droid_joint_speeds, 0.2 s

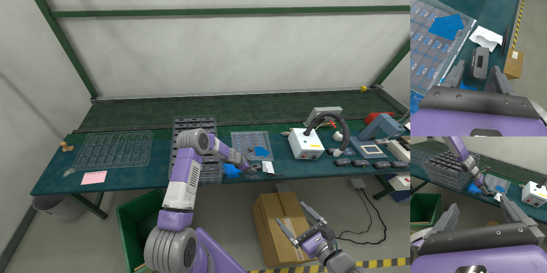R joints -6 14 -18 147 98 48 -6, 372 -52 279, 46 79 -40, 88 -35 31, 94. L joints 28 60 12 90 86 10 31, 608 199 40, 57 -39 -72, -57 -82 0, 62. Torso joints 222. Camera 29 52 909, 50 43 -75, 66 -75 0

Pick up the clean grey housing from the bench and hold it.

[0.00, -0.01, 0.00, 0.00, 0.00, 0.00, 0.01, 0.00, 0.05, 0.16, 0.06, -0.12, 0.08, -0.03, -0.15, 0.34, -0.002]
